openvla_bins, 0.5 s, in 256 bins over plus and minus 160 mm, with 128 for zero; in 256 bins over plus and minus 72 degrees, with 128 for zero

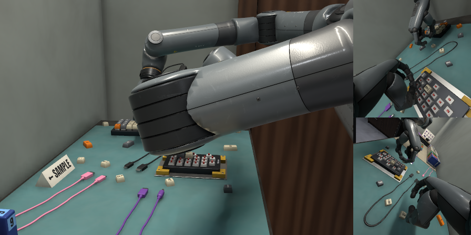R -74 26 1033, 0 97 25, -24 25 -94, 9, tips 17 29 107, 26 64 109, 6 44 75, -13 41 66. L 5 69 861, 0 96 26, 93 9 -35, 4, tips 17 -31 107, 25 -59 109, 6 -44 66, -13 -41 59. Camera 348, 0 -97 -26

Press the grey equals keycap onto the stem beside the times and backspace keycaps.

122 140 145 128 143 132 23 128 128 128 128 128 128 128 128 128 128 128 128 118 134 146 128 91 118 0 128 128 128 128 128 128 128 128 128 128 128 128
